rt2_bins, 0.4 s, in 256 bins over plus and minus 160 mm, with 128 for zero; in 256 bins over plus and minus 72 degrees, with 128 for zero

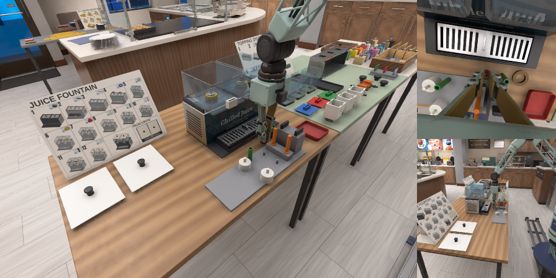R 652 -426 41, 0 0 -100, -42 -91 0, 13. Base. Camera 518 269 558, 39 -69 -61, -89 -45 -6

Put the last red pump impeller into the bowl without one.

0 128 128 180 128 128 128 245 128 128 128
